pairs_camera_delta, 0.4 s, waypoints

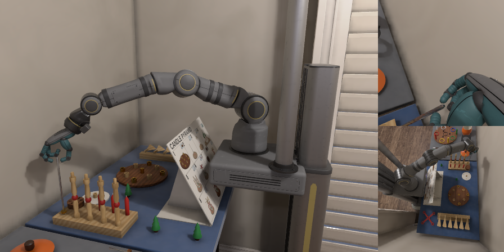R -418 117 885, -4 98 19, -97 0 -23, 10, tips 14 23 91, 14 56 92, 5 37 62. Base. Camera 537, 0 -97 -25

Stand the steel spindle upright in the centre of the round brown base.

position x=+0 y=+0 z=+0 grip=-3 thumb thumb_x=+0 thumb_y=+3 thumb_z=+0 index index_x=+0 index_y=-3 index_z=+0 middle middle_x=+0 middle_y=+0 middle_z=+1 | base forward=+0 left=+0 turn_left=+0.0
